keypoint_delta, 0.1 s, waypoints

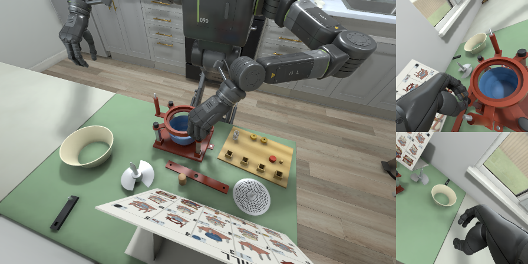R -387 331 612, 0 100 0, -33 0 -94, 34, tips 15 22 124, 24 71 125, 7 71 125, -10 40 66, -22 39 60. L 18 426 357, -5 100 -3, 90 5 43, 5, tips 13 -37 124, 26 -57 125, 6 -56 125, -10 -41 66, -21 -39 59. Base. Camera 562, 2 76 65, 100 -3 0

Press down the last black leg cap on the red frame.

R500500500501500504499500496t500500500i500500500m500500500r500500500l500501500 L500507500497500498505500502t501500500i499500500m500500500r500500499l500500499 B500500500
